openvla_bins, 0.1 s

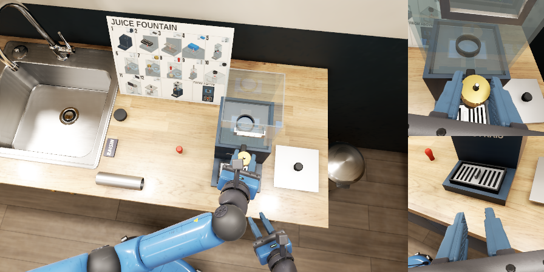R 162 256 843, -29 -54 79, 93 -35 9, 26. L 111 61 766, 26 -55 79, 95 28 -12, 37. Base. Camera 992, -2 -32 -95

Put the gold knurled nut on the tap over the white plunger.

128 128 128 128 128 128 71 128 129 130 128 128 128 0 128 128 128
